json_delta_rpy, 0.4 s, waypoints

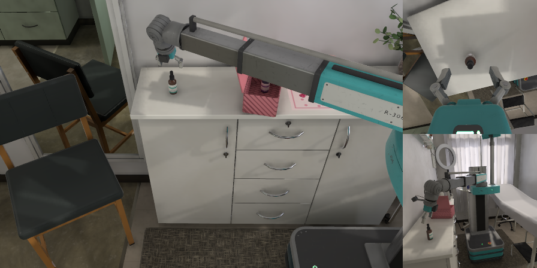R 772 -512 125, -8 -33 -94, -97 24 0, 68. Camera 619 618 890, 3 -71 -71, -100 -2 -2

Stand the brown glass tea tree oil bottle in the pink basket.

{"arm": {"position": {"x": -0.5, "y": 0.7, "z": -74.6}, "rotation": {"roll": 0.3, "pitch": -0.1, "yaw": 0.0}}}
